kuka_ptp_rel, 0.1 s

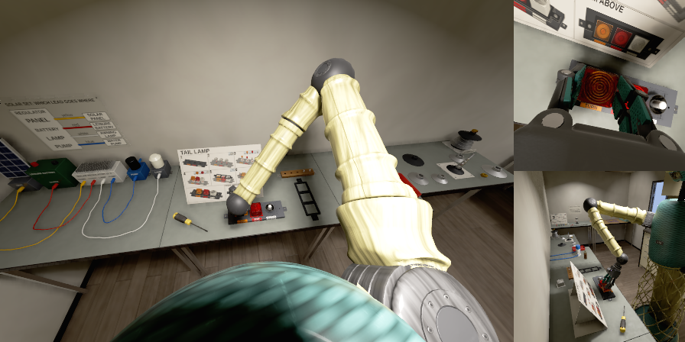R joints 109 26 36 133 -139 -65 -43, 579 -126 86, 49 -12 -86, -24 -97 0, 55. Torso joints 808. Base. Head -22 46. Camera 125 -31 807, 64 -26 -72, -37 -93 0

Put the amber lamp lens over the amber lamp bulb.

PTP_REL {A1 -0.19, A2 0.09, A3 -0.19, A4 -0.07, A5 -0.34, A6 0.05, A7 0.08}
GRIP(49.6)
